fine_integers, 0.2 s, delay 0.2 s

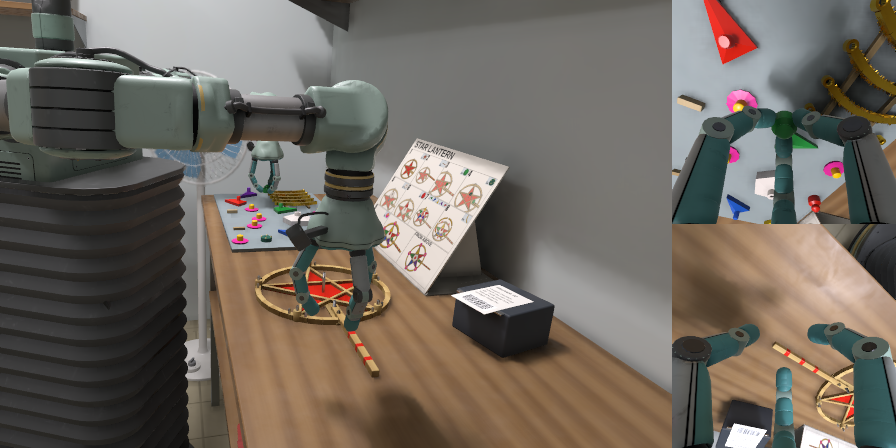R 602 -239 129, 0 0 -100, -55 83 0, 53, tips 0 -35 147, 30 17 147, -30 17 147. L 213 627 72, 0 1 -100, 10 100 1, 19, tips 0 17 146, 15 -8 145, -15 -9 145. Base. Camera 698 -838 418, -17 94 -28, 98 20 6
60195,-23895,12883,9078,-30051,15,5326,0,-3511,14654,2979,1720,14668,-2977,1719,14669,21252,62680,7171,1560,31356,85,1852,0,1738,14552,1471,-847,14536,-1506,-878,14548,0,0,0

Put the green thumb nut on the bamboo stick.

61072,-22267,11633,14136,-28037,16,5367,0,-3524,14659,2995,1755,14666,-2995,1755,14668,27055,52199,7278,291,31425,-65,375,0,654,14043,143,-50,13750,-128,-60,13772,-11,21,5
